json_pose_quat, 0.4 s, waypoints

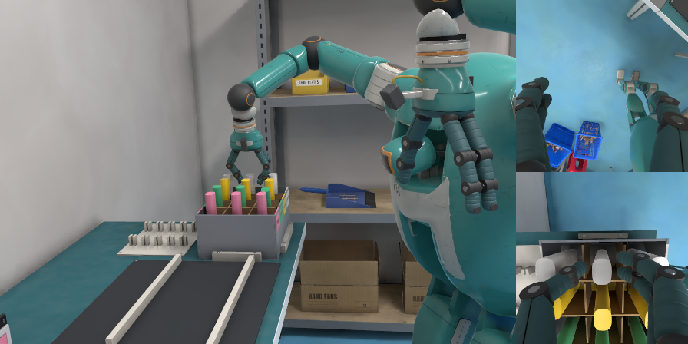R 330 -486 143, -12 -20 -97, -89 46 1, 38, tips 0 -28 145, 12 27 146, -12 27 147. L 359 357 316, 0 0 -100, 0 -100 0, 126, tips 0 75 145, 12 -74 147, -12 -74 147. Base. Camera 785 900 497, -32 -92 -23, -94 34 -5
{"right": {"position": [0.330, -0.486, 0.143], "rotation": [0.104, 0.516, -0.848, 0.057], "gripper": 0.038, "thumb": [0.000, -0.028, 0.145], "index": [0.012, 0.027, 0.146], "middle": [-0.012, 0.027, 0.147]}, "left": {"position": [0.359, 0.357, 0.316], "rotation": [0.001, 1.000, 0.000, 0.000], "gripper": 0.126, "thumb": [0.000, 0.075, 0.145], "index": [0.012, -0.074, 0.147], "middle": [-0.012, -0.074, 0.147]}, "base": [0.000, 0.000, 0.000]}

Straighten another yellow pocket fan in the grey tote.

{"right": {"position": [0.330, -0.486, 0.151]}}
